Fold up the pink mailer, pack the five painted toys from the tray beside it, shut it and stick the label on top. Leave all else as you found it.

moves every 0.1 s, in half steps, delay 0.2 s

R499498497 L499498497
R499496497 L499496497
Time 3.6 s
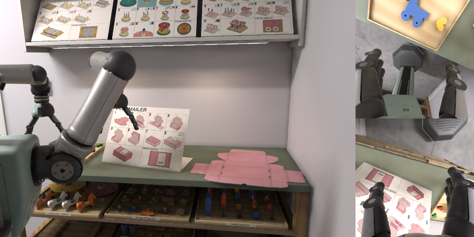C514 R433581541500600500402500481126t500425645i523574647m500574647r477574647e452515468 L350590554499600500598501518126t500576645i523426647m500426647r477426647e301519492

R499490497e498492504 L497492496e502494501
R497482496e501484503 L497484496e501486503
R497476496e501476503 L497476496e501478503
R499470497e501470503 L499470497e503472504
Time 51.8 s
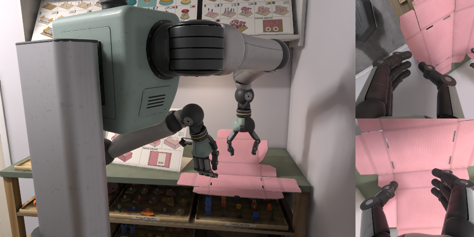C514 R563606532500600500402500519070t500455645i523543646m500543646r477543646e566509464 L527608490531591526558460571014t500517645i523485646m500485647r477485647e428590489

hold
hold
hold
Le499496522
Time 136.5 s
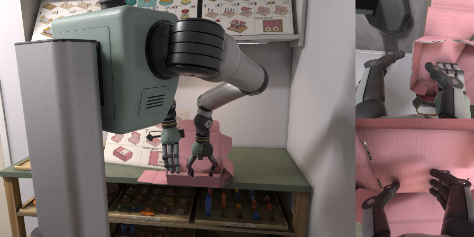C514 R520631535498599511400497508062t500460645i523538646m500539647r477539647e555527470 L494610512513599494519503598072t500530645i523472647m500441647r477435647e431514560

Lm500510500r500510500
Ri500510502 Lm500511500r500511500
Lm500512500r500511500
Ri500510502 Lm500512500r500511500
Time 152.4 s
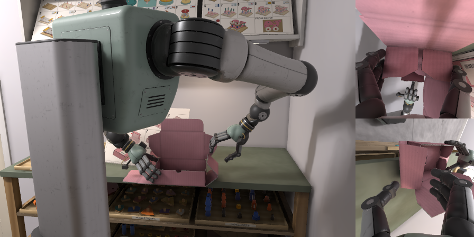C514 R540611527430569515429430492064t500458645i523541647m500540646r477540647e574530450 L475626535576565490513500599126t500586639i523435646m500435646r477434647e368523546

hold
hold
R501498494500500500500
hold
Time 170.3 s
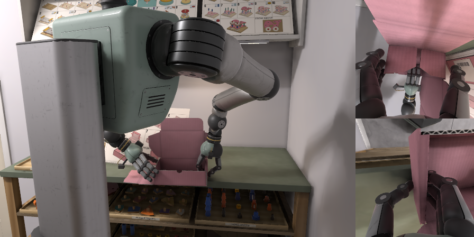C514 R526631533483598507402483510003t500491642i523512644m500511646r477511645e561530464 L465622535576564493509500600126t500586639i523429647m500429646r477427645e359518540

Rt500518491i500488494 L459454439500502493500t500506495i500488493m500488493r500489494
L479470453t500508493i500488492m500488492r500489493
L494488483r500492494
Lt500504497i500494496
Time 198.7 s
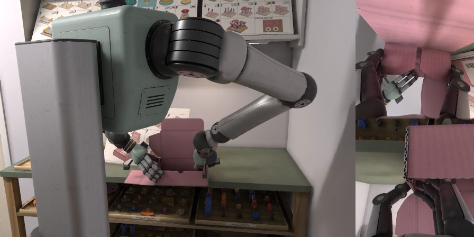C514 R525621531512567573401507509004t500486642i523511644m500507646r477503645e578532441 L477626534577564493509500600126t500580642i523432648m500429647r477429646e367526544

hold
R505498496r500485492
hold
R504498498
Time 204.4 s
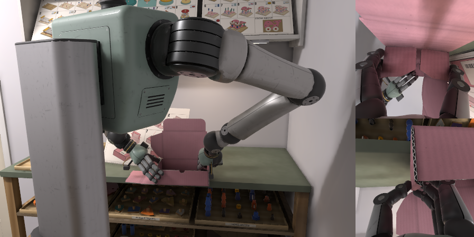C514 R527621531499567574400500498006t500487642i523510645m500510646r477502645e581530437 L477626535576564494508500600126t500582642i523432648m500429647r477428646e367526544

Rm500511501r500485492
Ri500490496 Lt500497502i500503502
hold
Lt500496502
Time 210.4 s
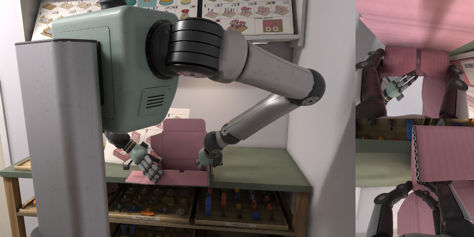C514 R527622531499567574400500499017t500489641i523511649m500523647r477504645e581530437 L477626535576564494508500600126t500582642i523432648m500430648r477428646e367526544

R497524494
R497528494 Lt500495502
Ri500501498
Ri500505499
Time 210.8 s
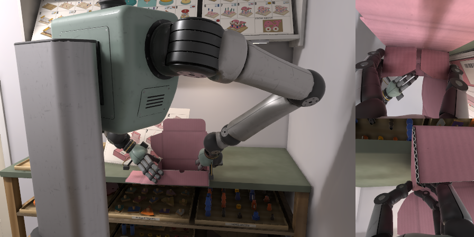C514 R527622531499566575400500499017t500489641i523511649m500523647r477504645e581531437 L477626534576564494508500600126t500582642i523432648m500430648r477428646e367526544

Ri500507499 Li500503501
Ri500504498
R495526493i500498498
R495520493i500495499
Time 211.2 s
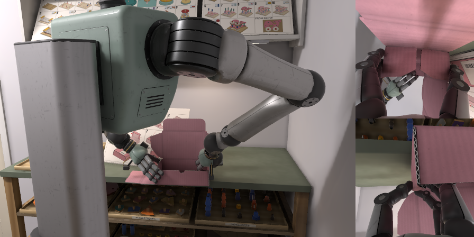C514 R527622531499566575400500499016t500490641i523517647m500523647r477505645e581531437 L477626534576564494508500600126t500582642i523432648m500430648r477428646e367526544

R495514493 Lt500495502
hold
R494514494
Ri500495500
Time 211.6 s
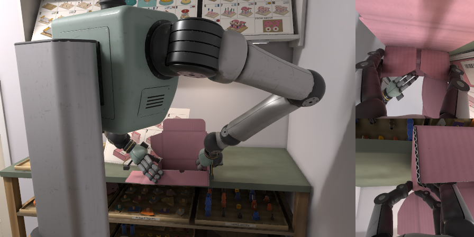C514 R527622531499566575400500499016t500489641i523514646m500523647r477505645e581531437 L477626535576564494508500600126t500581642i523432648m500430648r477428646e367526544

Ri500492500
Ri500490499
Ri500485494
hold
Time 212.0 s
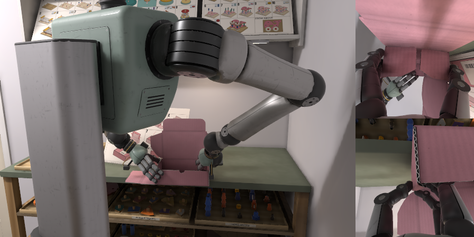C514 R527622531499566575400500499016t500489641i523512648m500523647r477504645e581530437 L477626535576564494508500600126t500581642i523432648m500430648r477428646e367526544

Ri500487494
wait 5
Lt500495503
hold
Lt500494503
hold
Ri500504500
Ri500507500
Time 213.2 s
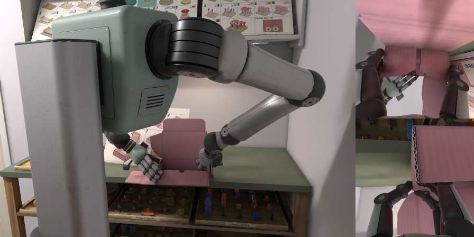C514 R527622531499566575400500499016t500489641i523512647m500523647r477504645e581531437 L477626535576564494508500600126t500581642i523431648m500429647r477428646e367526544

Ri500509500 Li500504501m500501501
Ri500506500
Ri500499500
Ri500496500
hold
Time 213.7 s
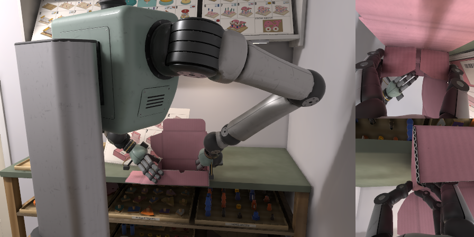C514 R527622531499566575400500499016t500489641i523520647m500523647r477505645e581530437 L477626535576564494508500600126t500581642i523431648m500429648r477428646e367526544

hold
Lm500502500
Lt500494503
Li500505501m500502500
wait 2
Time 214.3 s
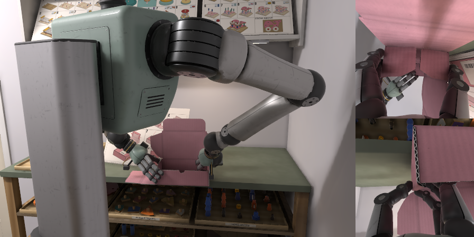C514 R527622531499566575400500499016t500489641i523515647m500523647r477505645e581530437 L477626535576564494508500600126t500581642i523432648m500430647r477428646e367526544

R495510493
R495508493
R494504494
R494502494 Lm500502501
hold
R496502495
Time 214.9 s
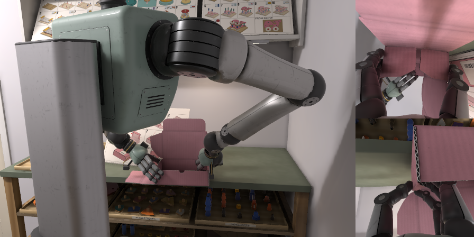C514 R527622531499567574400500499016t500489641i523516648m500523647r477505646e581530437 L477626535576564494508500600126t500581642i523431648m500429647r477428646e367526544

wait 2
Lt500498500i500501502m500498500r500497500
Lt500499500i500500501m500497499r500496500
hold
Lt500499500m500498499
Li500500501
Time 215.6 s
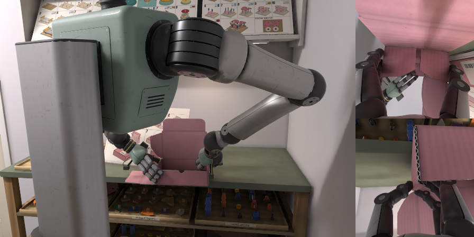C514 R527622531499567574400500499016t500490641i523516648m500523647r477505646e582530437 L477626535576564494508500600126t500582641i523430648m500427647r477425646e367526544

hold
Lt500497501i500499500
Li500499499m500501500
Lt500496502r500501501
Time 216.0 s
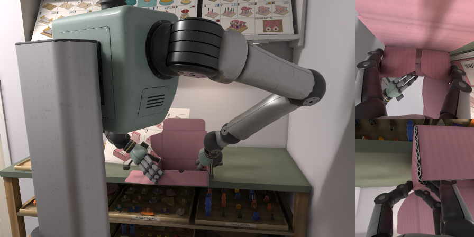C514 R527622531499567574400500499016t500490641i523516648m500523647r477505646e582530437 L477626535576564494508500600126t500582641i523429648m500425646r477424646e367526544

Lt500496502
Lt500495503r500502501
Lt500495503r500503501
Lt500494503
Lr500503501
hold
Lr500503501
Lm500500501
hold
Lt500494503
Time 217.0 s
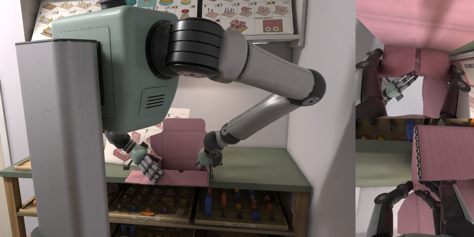C514 R527622531499567574400500499016t500490641i523516648m500523647r477505646e582530437 L477626535576564494508500600126t500581642i523428648m500425646r477425646e367526544

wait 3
R498508496 Lm500502501
R498512496
R498514496 Lm500503500
hold
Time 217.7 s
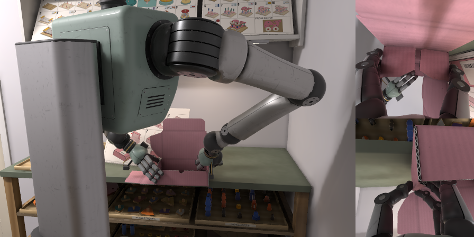C514 R527622531499567574400500499016t500490641i523516648m500523647r477505646e581530437 L477626535576564494508500600126t500580642i523428648m500425647r477425646e367526544

hold
Ri500494499
Lt500495502r500501500
Ri500492499
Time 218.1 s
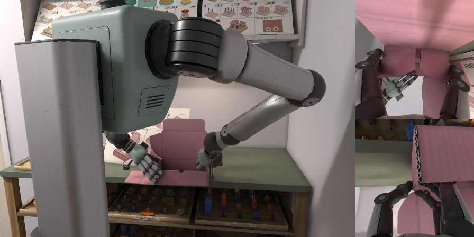C514 R527622531499566575400500499016t500490641i523515648m500523647r477505646e581531437 L477626535576564494508500600126t500580642i523428648m500427646r477425646e367526544

Ri500489498
Ri500487496 Lm500500501
Ri500485494
hold
Lm500501500r500500501
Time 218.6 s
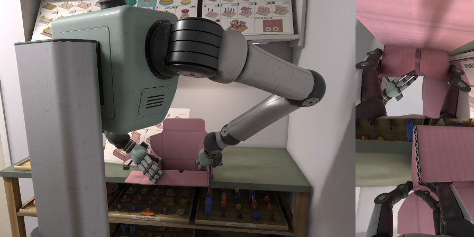C514 R527622531499567575400500499016t500490641i523512648m500523647r477505646e581531437 L477626535576564494508500600126t500580642i523428648m500426646r477425646e367526544

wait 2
Lt500495503
hold
Lt500494503r500502501
R498516496
R498520496 Lt500495502r500503501
R498524496
R498528496e490508513
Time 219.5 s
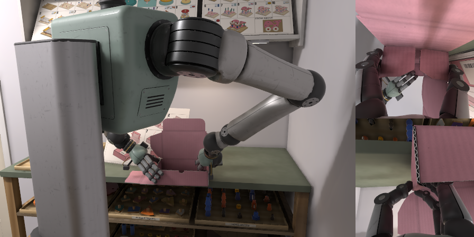C514 R527622531499566575400500499016t500489641i523512648m500523647r477505645e581531437 L477626535576564494508500600126t500580642i523428648m500426646r477424646e367526544

Lt500496502
R500528496 Lm500499500r500502500
hold
hold
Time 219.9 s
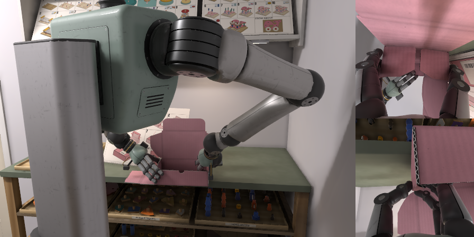C514 R527622531499566575400500499016t500489641i523511648m500523647r477504645e581531437 L477626534577564494508500600126t500581642i523428648m500425646r477426646e367526544

Lt500496502m500501500
R499530495 Lm500501500
R499532495 Lr500500501
R500536496
R499540495
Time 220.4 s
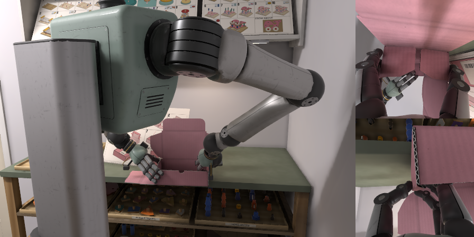C514 R527622531499566575400500499016t500489641i523511647m500523647r477505645e581531437 L477626534576564494508500600126t500581642i523428648m500426646r477426646e367526544

R499542495i500498499 Lt500496501r500501500
Ri500497498
Ri500495498
R499538495i500492497
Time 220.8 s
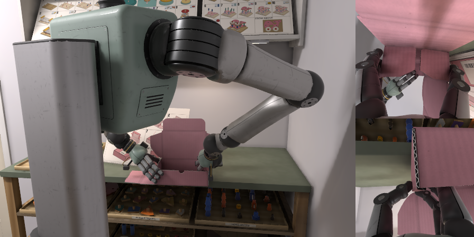C514 R527623531499565576400500499016t500489641i523512647m500523647r477506646e581531437 L477626534577564494508500600126t500581641i523428648m500426646r477425646e367526544

Ri500490496 Lt500496502
Ri500488495 Lr500499500
R499540495 Lt500495503
R499542495
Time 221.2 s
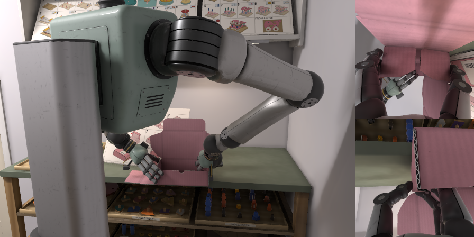C514 R527623531499565576400500499016t500489640i523512647m500523647r477506645e581531437 L477626534577564494508500600126t500581641i523428648m500426646r477425646e367526545

Lt500494503r500501500
R499542495
hold
hold
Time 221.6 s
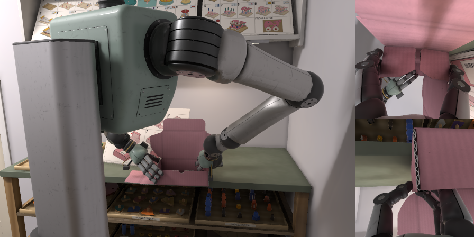C514 R527623531499565576400500499016t500489640i523512647m500523647r477507645e581532437 L477626534577564494508500600126t500580642i523428648m500426646r477425646e367526544

hold
R499528495
R499518495
R499506495 Lr500500501
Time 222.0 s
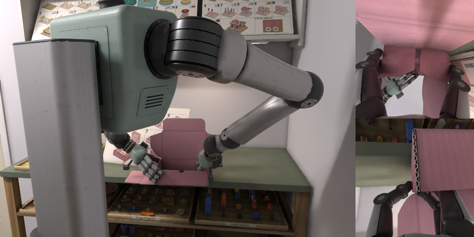C514 R527623531499565576400500499016t500489641i523512647m500523647r477506645e581532437 L477626534577564494508500600126t500580642i523428648m500426646r477425646e367526544

R499498495
R499498495
R499498495i500497499 Lr500503501
Ri500495499 Lm500501501r500504501
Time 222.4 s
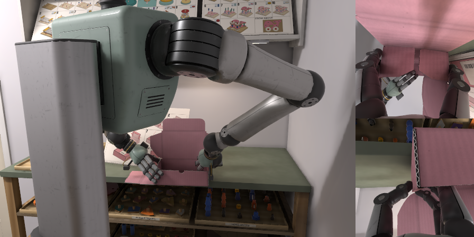C514 R527623531499567574400500499017t500489641i523512647m500523647r477506646e581531437 L477626535576564494508500600126t500579642i523427647m500425646r477422645e367526544

Ri500492498 Li500501500
Ri500489497 Lr500504501
Rt500519490i500487496r500481492
Rt500509495i500494498r500491496 Lm500502501r500503502
Rt500501500i500501500r500501500 Li500502501
Rt500500499i500502500m500501500 Lt500496502
Rr500501500 Lm500503501
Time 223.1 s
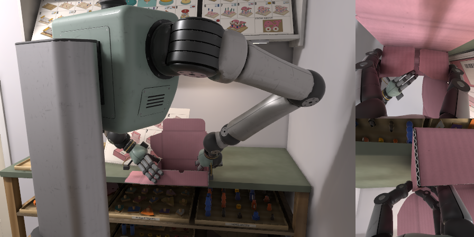C514 R527623530499567574400500499018t500488642i523512648m500523647r477507647e581531437 L477626535576564494508500600126t500579642i523428647m500425646r477424646e367526544

Rt500500499i500502499m500502500r500501500
Rt500500499m500503500r500502500
Rt500495501i500506500m500506500r500506500
Rt500487502i500511500m500508500r500513500 Lt500496501r500504501
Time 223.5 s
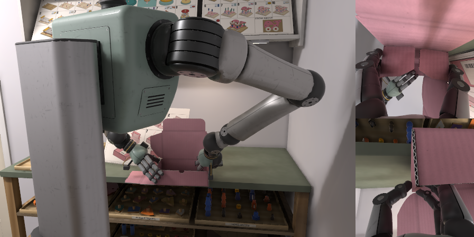C514 R527623530499568574400500499021t500486642i523514648m500524647r477508647e581531437 L477626535576564494508500600126t500579642i523428647m500426647r477424646e367526544

Rt500480503i500514500m500509500r500518500 Lt500497501i500501500
Rt500481502i500512499m500509499r500517500
Rt500490501m500505499 Lm500501500
Rt500497501m500501500r500506500 Lr500502501
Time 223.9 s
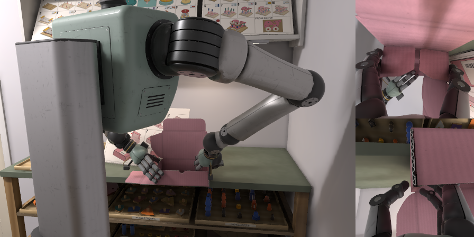C514 R526623530499568574400500499043t500473644i523526648m500533647r477522647e581531437 L477626534577564494508500600126t500579642i523428647m500426647r477425646e367526544

Rm500499500
Rm500498500 Lt500496502
Rt500501500m500497500 Lr500502501
Rm500497500
Rm500497500
Rm500497500
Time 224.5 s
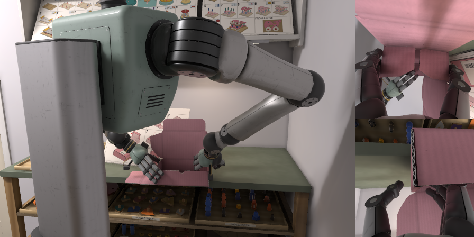C514 R526623531499568574400500499049t500467645i523531647m500533647r477531647e581531437 L477626535576564494508500600126t500579642i523428647m500426646r477425646e367526544

R499486497496506502500
R499466495490516506500
R495454497480516507500e498464527 Lm500500501
R493458500469508505500e487442555 Lt500496502
R490462506461504503500e475448567 Li500501501
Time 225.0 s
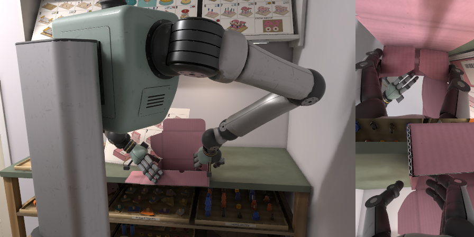C514 R526617530502573568400496507047t500467645i523531647m500531647r477531647e581527439 L477626534576564494508500600126t500579642i523428647m500426646r477425646e367526544

R481470505454500504500e461466572 Lm500502500
R465478508449498505500e443470587
R444492514447498508500
R432514518450498506500
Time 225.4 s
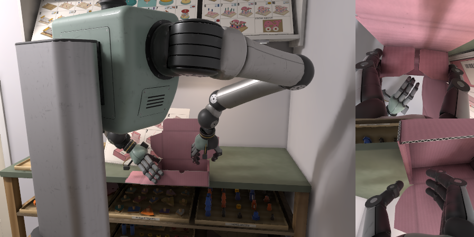C514 R521611531499591542400496508046t500467645i523531647m500531647r477531647e574518454 L477626535576564494508500600126t500579643i523428648m500426646r477424646e367526544

R443546515462500501500 Lt500497501
R465566512476502498500
R483574509489500496500
R496564507496500495500 Lm500501501
